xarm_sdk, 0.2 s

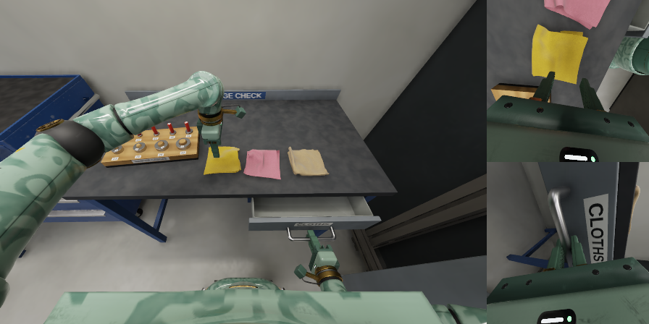R 302 -244 715, 91 0 -41, 41 0 91, 14. L 537 90 929, 0 0 -100, -100 1 0, 49. Base. Head 0 52. Camera 151 0 1343, 62 0 -79, 0 -100 0
right.set_servo_cartesian([302.1, -243.8, 714.7, 114.0, 0.2, 90.0])
right.set_gripper_position(108)
left.set_servo_cartesian([536.9, 90.3, 929.3, 179.9, 0.1, -90.4])
left.set_gripper_position(376)
base.move(0.0, 0.0, 0.0)
head.move(-0.1, 51.9)

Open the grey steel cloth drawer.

right.set_servo_cartesian([278.7, -244.9, 715.3, 114.3, -0.2, 89.9])
right.set_gripper_position(1)
left.set_servo_cartesian([536.4, 90.3, 929.2, 179.9, 0.1, -90.4])
base.move(-0.1, 0.1, 0.0)
